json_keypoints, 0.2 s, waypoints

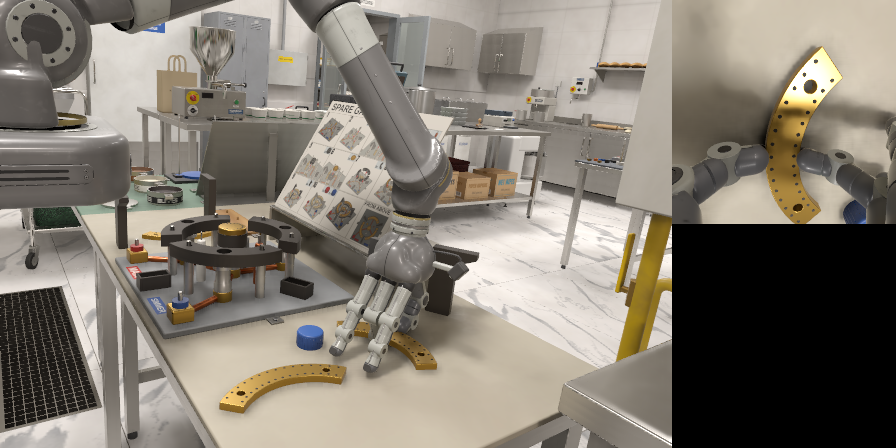R 548 -130 12, -7 -3 -100, -92 -38 8, 24, tips 0 -26 158, 30 104 173, 0 22 160, -30 107 171. Base. Camera 66 -740 405, 49 83 -27, 87 -49 8
{"arm": {"points": [556.8, -126.1, 131.9, 568.1, -121.2, 10.5, 527.6, -137.8, 14.0], "thumb": [0.0, -25.7, 158.0], "index": [30.3, 104.1, 172.6], "middle": [0.0, 21.5, 160.3], "ring": [-30.3, 107.1, 170.9]}, "base": [0.0, 0.0, 0.000]}

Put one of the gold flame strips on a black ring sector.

{"arm": {"points": [555.6, -124.1, 155.8, 560.4, -122.0, 35.0, 533.4, -133.1, 37.3], "thumb": [0.0, -7.3, 147.3], "index": [30.3, 102.9, 173.3], "middle": [0.0, -6.3, 142.1], "ring": [-30.3, 108.1, 170.5]}, "base": [0.0, 0.1, 0.000]}
